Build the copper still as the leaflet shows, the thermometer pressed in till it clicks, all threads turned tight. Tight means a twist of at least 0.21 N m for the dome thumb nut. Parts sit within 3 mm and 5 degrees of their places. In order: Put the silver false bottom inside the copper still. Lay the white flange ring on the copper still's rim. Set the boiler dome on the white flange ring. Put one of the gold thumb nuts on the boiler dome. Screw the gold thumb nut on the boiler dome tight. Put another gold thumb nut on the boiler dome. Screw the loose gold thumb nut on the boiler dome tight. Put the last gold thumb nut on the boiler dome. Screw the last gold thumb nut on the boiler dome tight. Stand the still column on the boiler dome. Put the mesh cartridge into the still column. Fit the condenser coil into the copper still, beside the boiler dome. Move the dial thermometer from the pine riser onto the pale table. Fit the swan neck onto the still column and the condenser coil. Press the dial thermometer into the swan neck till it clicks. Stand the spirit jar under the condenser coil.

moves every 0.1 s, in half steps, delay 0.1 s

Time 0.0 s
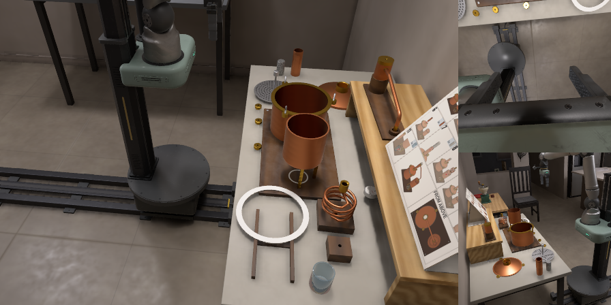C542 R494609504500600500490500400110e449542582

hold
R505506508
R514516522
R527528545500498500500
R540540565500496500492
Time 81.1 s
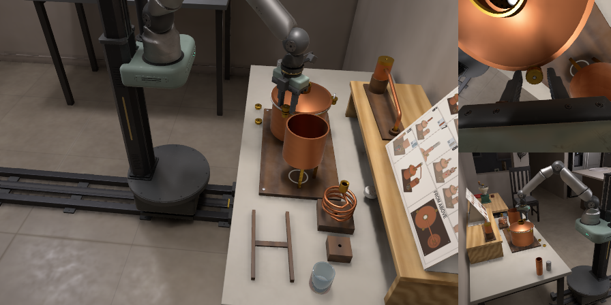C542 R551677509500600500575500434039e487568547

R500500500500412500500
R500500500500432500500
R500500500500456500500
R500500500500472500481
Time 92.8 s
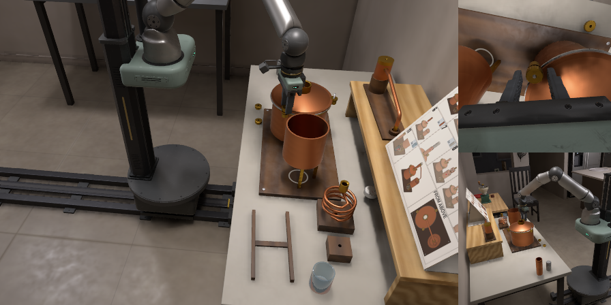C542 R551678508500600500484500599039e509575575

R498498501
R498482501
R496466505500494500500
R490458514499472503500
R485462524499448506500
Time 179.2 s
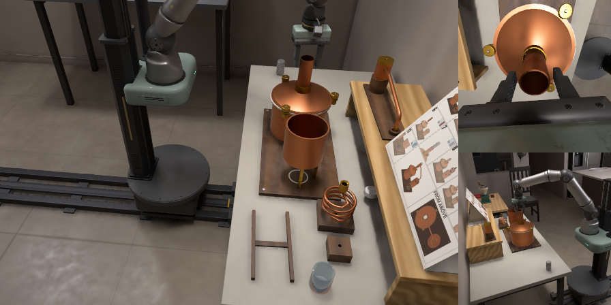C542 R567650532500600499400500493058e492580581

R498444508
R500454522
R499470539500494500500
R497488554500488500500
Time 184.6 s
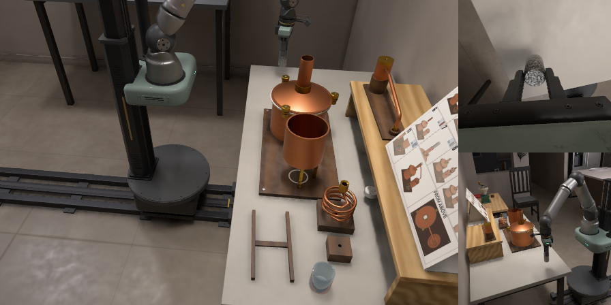C542 R563689630500600500470500405034e491580610

R504416408498518501500
R504418404498520501500
R504420404500520500500
R504422401500522500500
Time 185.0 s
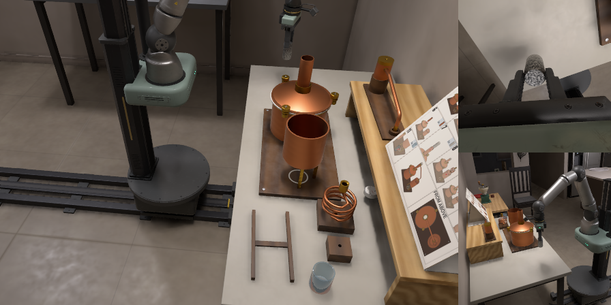C542 R564670610500600500458500409034e482573602

R504424401501524502500
R505424399500524500500
R506424400498524501500
R504426401498524501500
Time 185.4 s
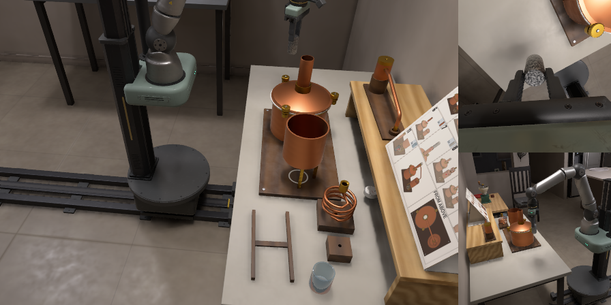C542 R565653588500600501443501418034e478571595

R505428399500522500500
R505426399500522500500
R505428399500522500500
R505432399500522500500
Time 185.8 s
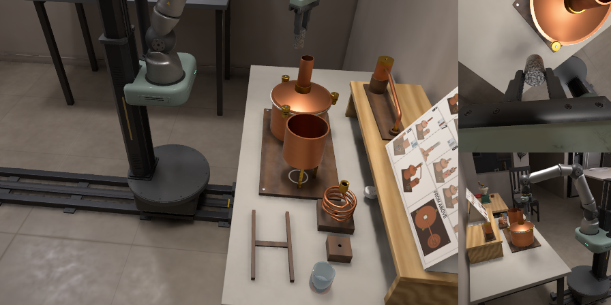C542 R566636566500600501429500429034e479572590

R503436400500520500500
R506450410498516501500
R503464421498512501500
R503482436500508500500
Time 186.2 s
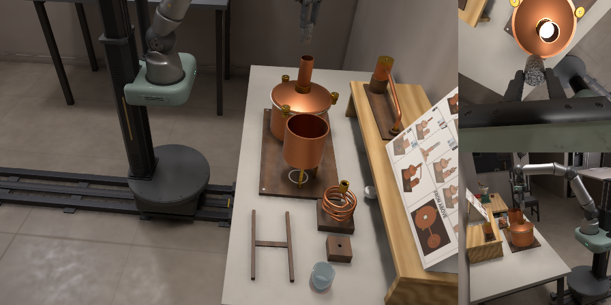C542 R567622545500600500419500441034e486576582

R503496446
R502510463
R502520477
R501514490
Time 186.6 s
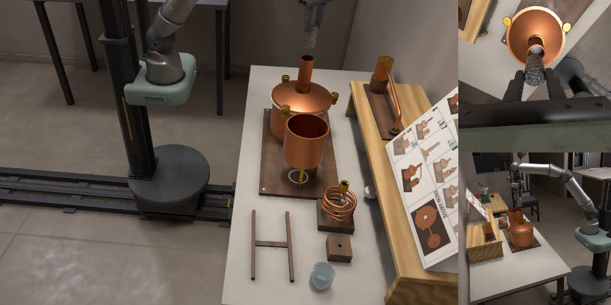C542 R567621533499600501417500444034e491580576

hold
R498500501
hold
R501502502
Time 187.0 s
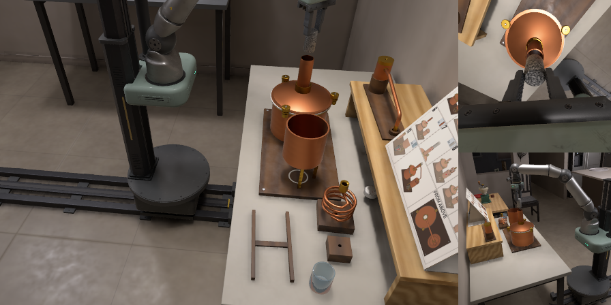C542 R567623531500600500417500444034e491580576

R501514502
R500526500499502498500
R498530501
R498530501
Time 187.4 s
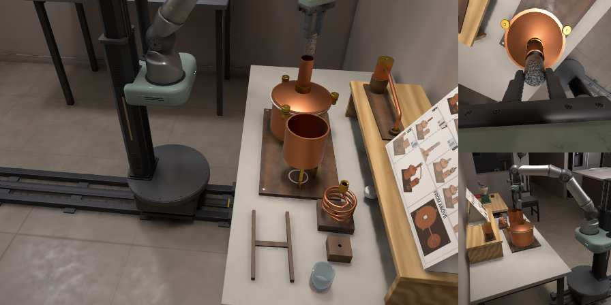C542 R567626531500600500417500444034e490579576

R500530500
R499530498
R500530500
R500530500
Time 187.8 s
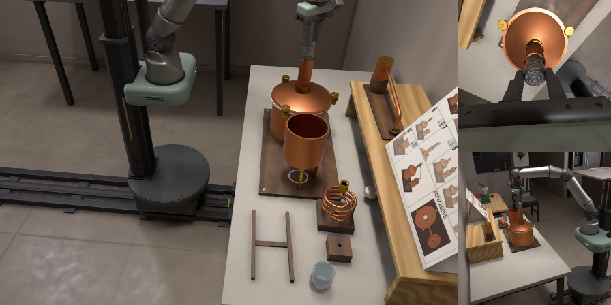C542 R567633531500600500417500444034e489579577

R500530500
R500530500
R500526500
R500522500
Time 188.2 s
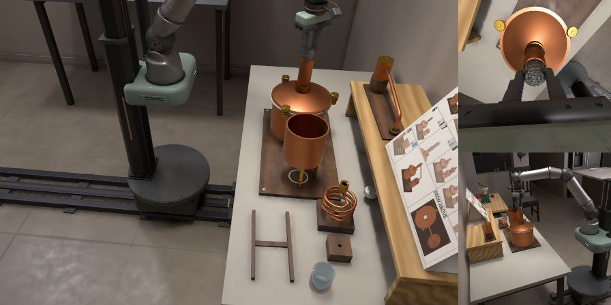C542 R567639532500600500417500444034e489579577

R500518500
R500512500
R500506500
hold
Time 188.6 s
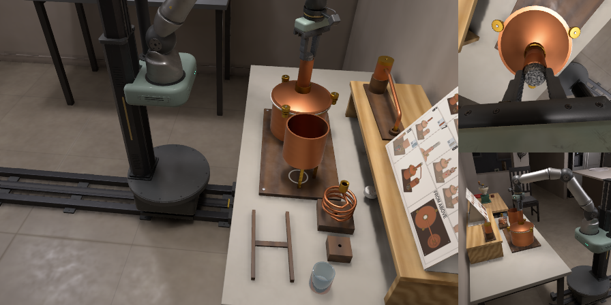C542 R567643532500600500417500444034e489579578

hold
R500502500500500500515
hold
hold
hold
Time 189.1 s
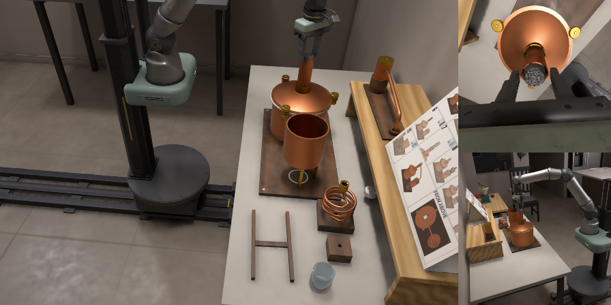C542 R567644532500600500417500444049e489579578

R499490498
R499476498
R498464489500498500500
R495458474497494499500
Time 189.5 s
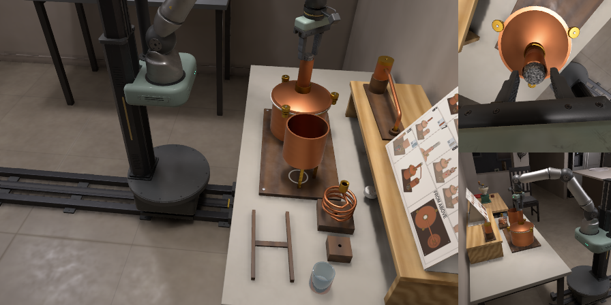C542 R567641531500600500417500444049e489579578

R489466457495488496495
R483478442491482494500
R482494428490478492500
R481510419490478492500
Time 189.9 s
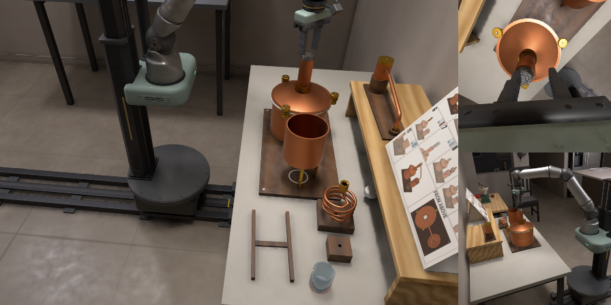C542 R565634523503600496422500437044e488578575

R480518422492482491500
R482518436494486494500
R485514452496492498497
R492512467
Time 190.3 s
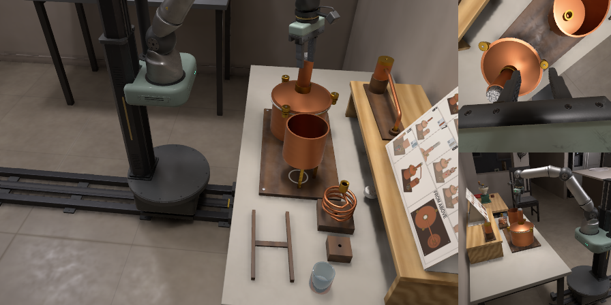C542 R560637506509599491432500427044e485579569

R495508482499500498500
R497504492
hold
hold
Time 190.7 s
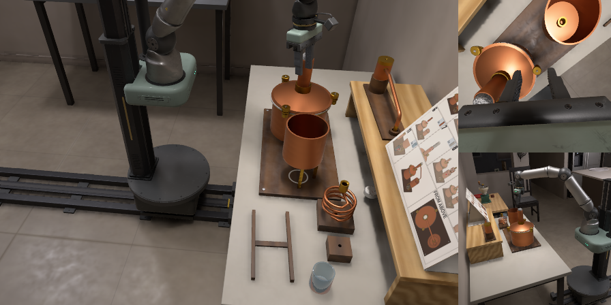C542 R559639502510599491433500426041e485579567

hold
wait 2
B504500500
B515500500
B531500501
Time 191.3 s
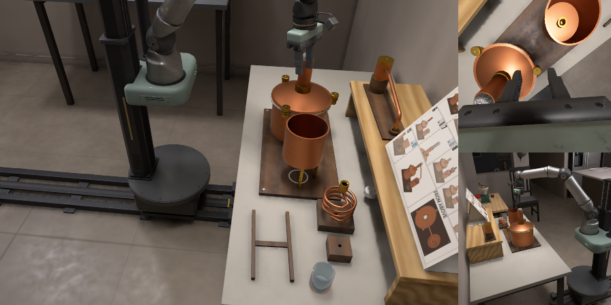C542 R561638501511599490433500426041e488579567

B544500501
B552500501
B554500500
B551499500
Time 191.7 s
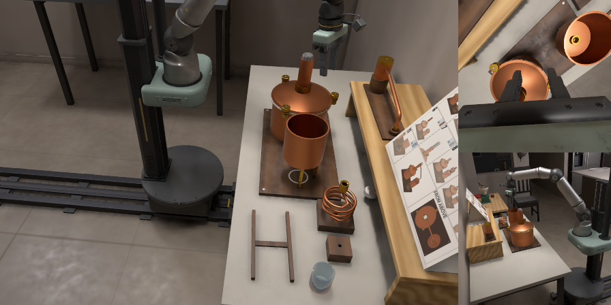C542 R580639500510599490433500426041e503579566

B541499501
B526500501
B510500500
hold
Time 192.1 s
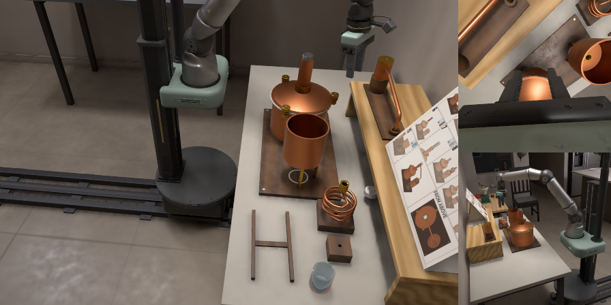C542 R596639498510599490433500426041e522579564

hold
hold
hold
hold
R495506482
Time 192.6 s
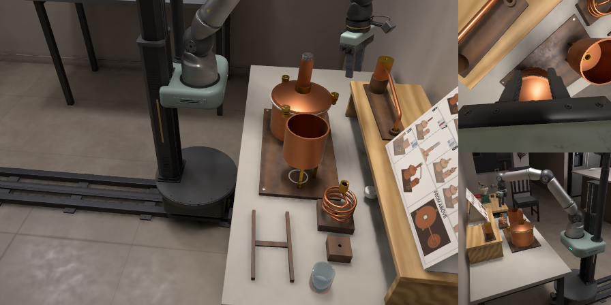C542 R595639498510599490433500426041e521579564

R488514460
R478526433498496497500
R470534414496488493500
R462540398492480491500
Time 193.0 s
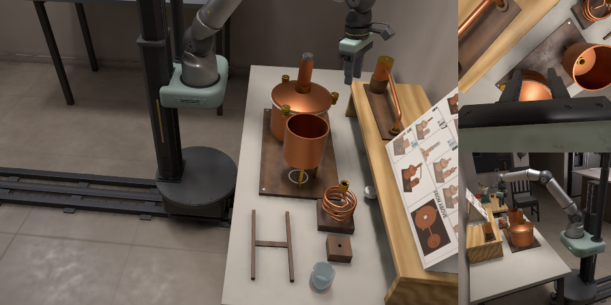C542 R593642490511599490434500425041e522581560

R462544391490474488500
R464544390490470485500
R464546390491466482500
R467548390491464482500
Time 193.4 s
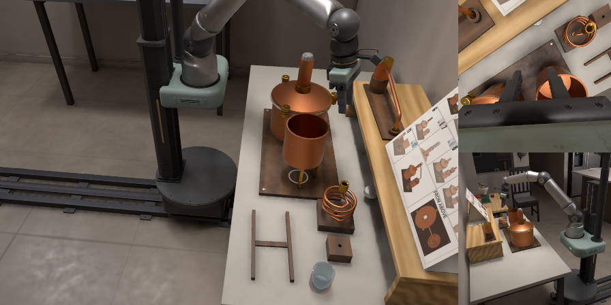C542 R585651467522597487449500414041e519585547

R468548392491466482500
R474554398492468481500
R479558406494472483500
R490558426497482488500
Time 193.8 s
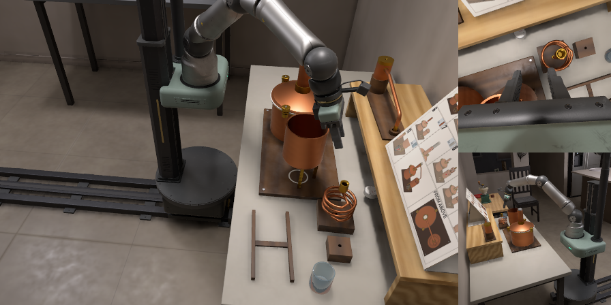C542 R578662444538592489473500404041e513596528

R499554448498490494500
R505542468
R507532481499498498500
R505516492
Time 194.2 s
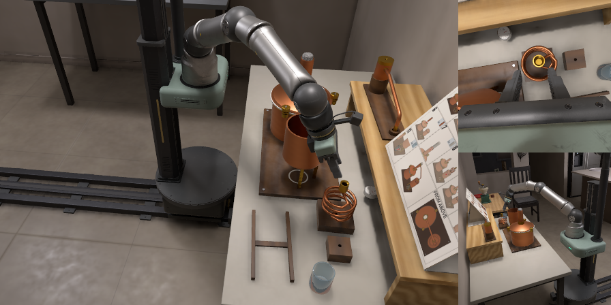C542 R577674431544590492482500402041e511611516

hold
hold
R506508498
R513520494
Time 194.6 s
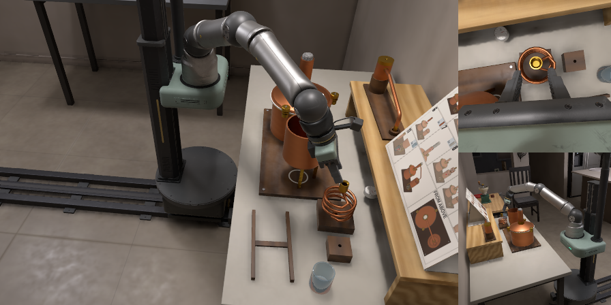C542 R578676430545589492483500402041e512613515

R519532492
R522538493
R518536495
R514528496
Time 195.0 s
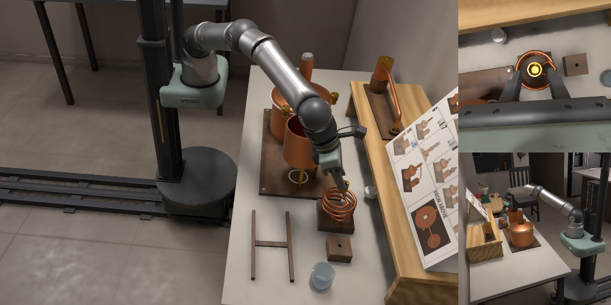C542 R582683428544589492483500401041e515620513

R511518498
R509514499
hold
R500502500
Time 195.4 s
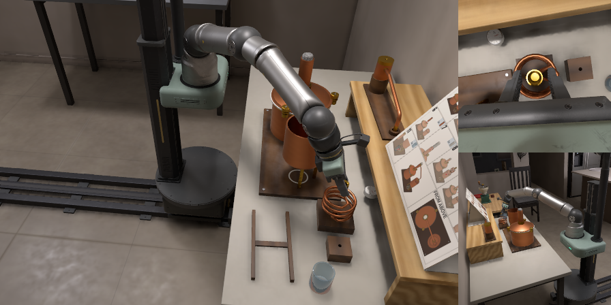C542 R584687428544589492483500402041e516623512

R500500500500500500460
hold
hold
hold
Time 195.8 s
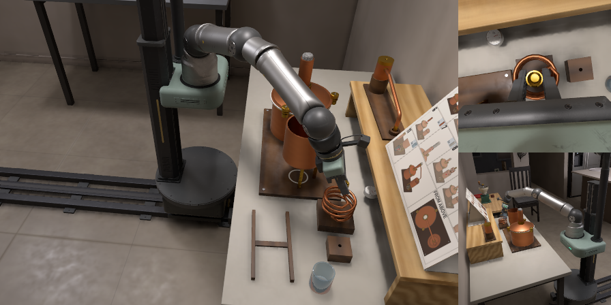C542 R584687428544589492483500402023e516623512

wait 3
R499488498
R500476500
R500468500
R498466501
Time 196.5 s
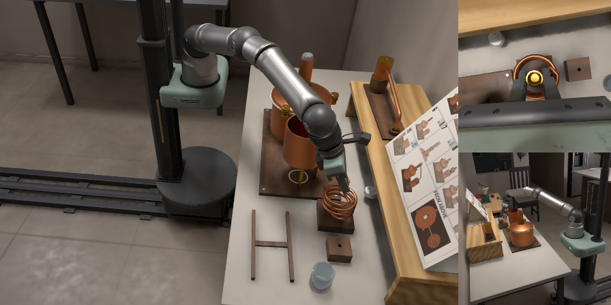C542 R584684428544589492483500402023e516623512

R498464501
R498458504
R497444509
R493426514
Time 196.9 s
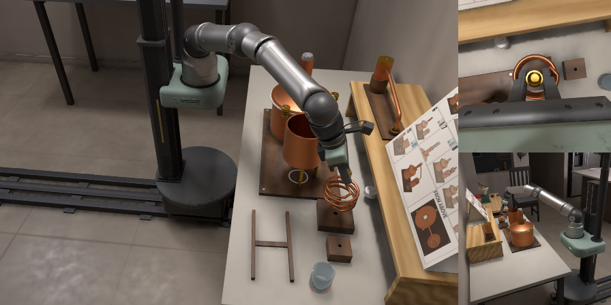C542 R583676429544589492483500402023e515620513

R488408525500496500500
R483396533500494500500
R479388540500494500500
R477390546500492500500
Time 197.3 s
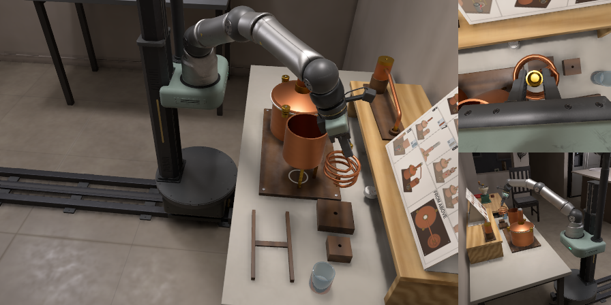C542 R581655434545589493485500401023e513610518

R475394552500490500500
R470398560500490500500
R466410568500490500500
R462424573500490500500
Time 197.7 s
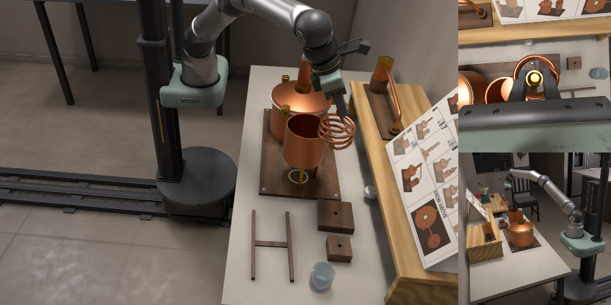C542 R574632447545589496492499400023e507595527

R461448576500492500500
R462472573500492500500
R467496562
R473512551501496502500
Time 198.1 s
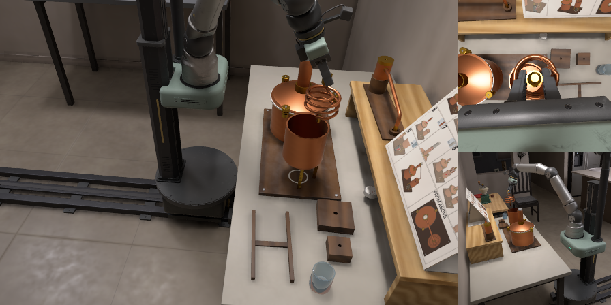C542 R566623463545589498498499400023e499580542

R482520535
R490520518
R495514508
hold
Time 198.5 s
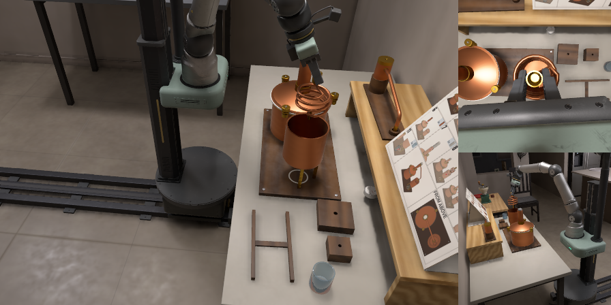C542 R563627469545589499500499400023e494574550

hold
hold
R500514500
R499528498
R499536498
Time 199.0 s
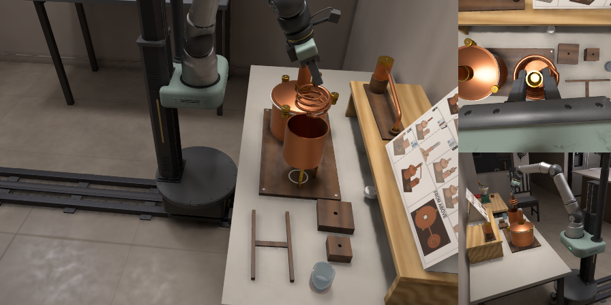C542 R563628469545589499500499400023e494574550

R497536499499500498500
R497534499
R499530498
R500532500
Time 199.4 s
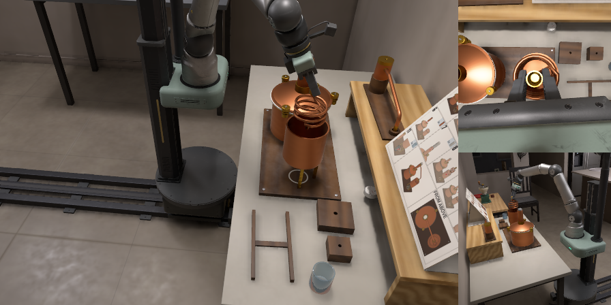C542 R562636469546589499500499400023e494574549

R500534500
R498538501
R500542500
R500544500
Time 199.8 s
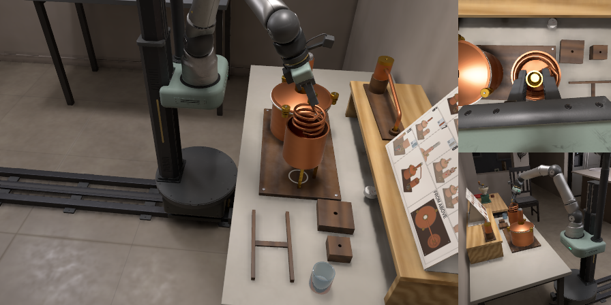C542 R562644469545589499500499400023e494575548

R498544501
R498544501
R499540498
R499530498
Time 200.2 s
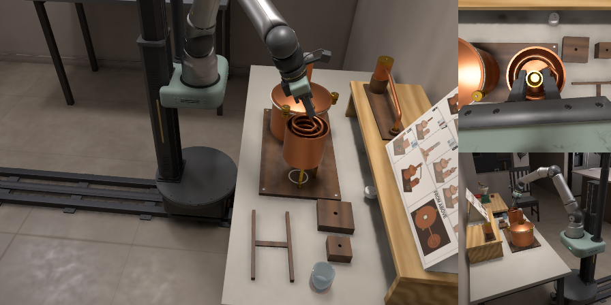C542 R562654469545589499500499400023e495576546

R498522501
R500516500
R500512500
hold
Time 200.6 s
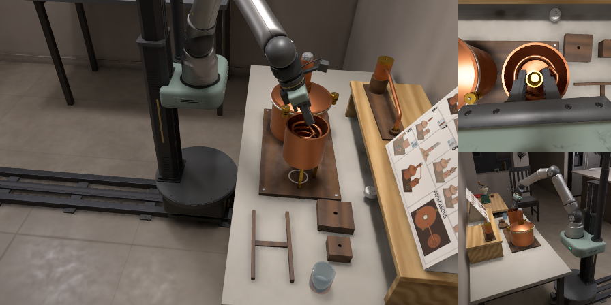C542 R562660469545589499500499400023e496577545

hold
hold
R500500500502500499516
hold
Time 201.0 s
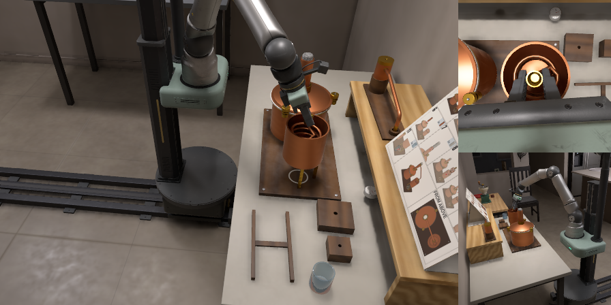C542 R562661469545589499500499400023e496577544

R500500500500500500500
hold
R500498500
R500488500
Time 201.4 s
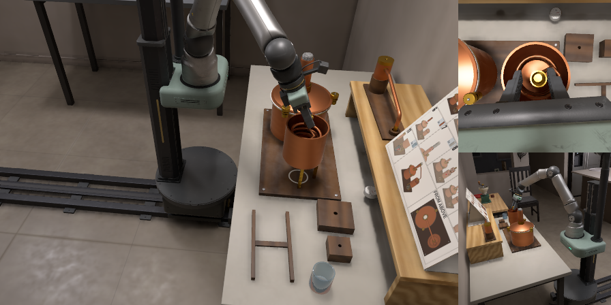C542 R562661469546589499500499400039e496577544

R500472500
R500456500500500500503
R500446500500500500517
R500436500
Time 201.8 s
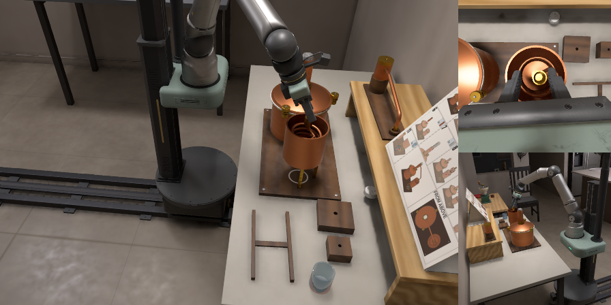C542 R562654469546589499500499400055e495576546

R500432500500500500509
R500438500
R500448500500500500505
R500462500
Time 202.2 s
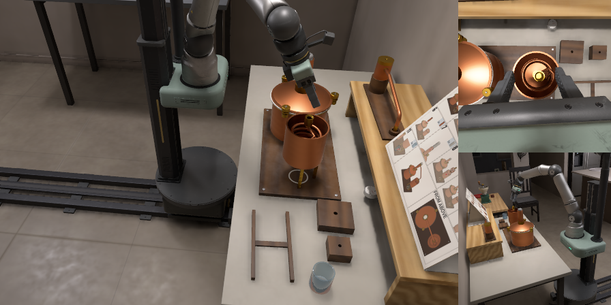C542 R562640469546589499500499400070e494574549

R500476500
R502488499
hold
hold
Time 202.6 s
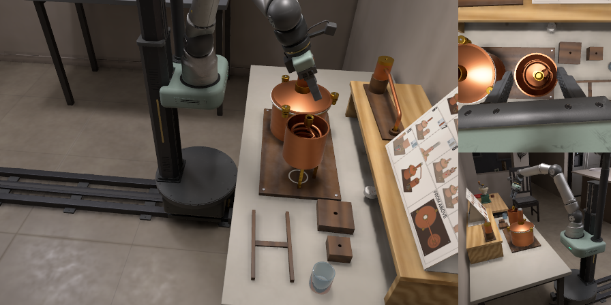C542 R562635469546589499500499400070e494574549

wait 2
R501500502500502500500
R503502501503504501500
R506504501504508499500
R507506500506514498500
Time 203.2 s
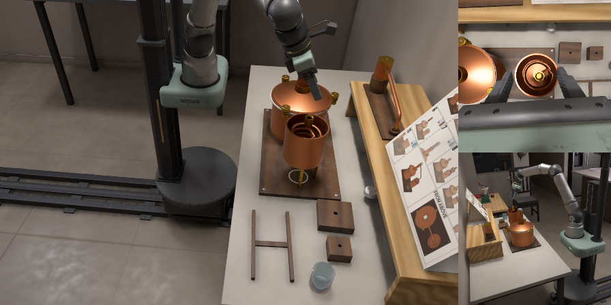C542 R563635469545589499498500400070e494574549

R509504503507518500500
R511506502510522501500
R514510503512528500500
R517512503513532498500
